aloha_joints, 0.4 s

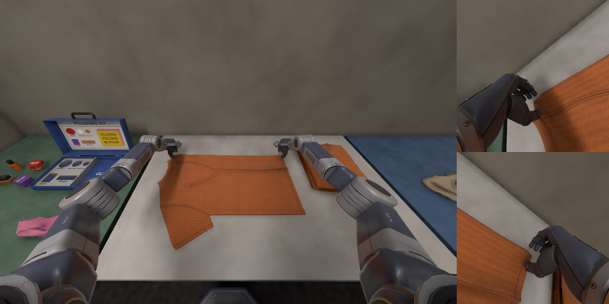R joints 26 70 -76 28 66 -35 4, 762 -306 854, 13 0 -99, 99 0 13, 31, tips 15 24 124, 21 70 125, 4 70 125, -13 71 122, -27 72 109. L joints 26 70 -73 28 64 -35 2, 761 312 854, 13 0 -99, -99 0 -13, 31, tips 14 -24 124, 21 -70 125, 4 -70 125, -13 -71 121, -28 -73 109. Torso joints 582. Base. Head 0 42. Camera 119 0 1449, 74 0 -67, 0 -100 0
[0.458, 1.214, -1.272, 0.493, 1.116, -0.615, 0.041, 0.32, 0.014, -0.024, 0.124, 0.021, -0.070, 0.125, 0.004, -0.070, 0.125, -0.013, -0.071, 0.121, -0.028, -0.073, 0.109, 0.453, 1.225, -1.319, 0.497, 1.143, -0.609, 0.062, 0.33, 0.015, 0.024, 0.124, 0.021, 0.070, 0.125, 0.004, 0.070, 0.125, -0.013, 0.071, 0.122, -0.027, 0.072, 0.109, 0.582, 0.000, 0.000, 0.000, -0.001, 0.734]

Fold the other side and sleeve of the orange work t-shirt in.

[0.551, 1.235, -1.336, 0.666, 1.070, -0.680, 0.164, 0.41, 0.015, -0.019, 0.124, 0.021, -0.074, 0.125, 0.004, -0.074, 0.125, -0.013, -0.075, 0.121, -0.028, -0.077, 0.109, 0.545, 1.236, -1.349, 0.668, 1.069, -0.673, 0.176, 0.42, 0.015, 0.019, 0.124, 0.021, 0.074, 0.125, 0.004, 0.075, 0.125, -0.013, 0.075, 0.122, -0.027, 0.077, 0.109, 0.582, 0.000, 0.000, 0.000, -0.001, 0.733]
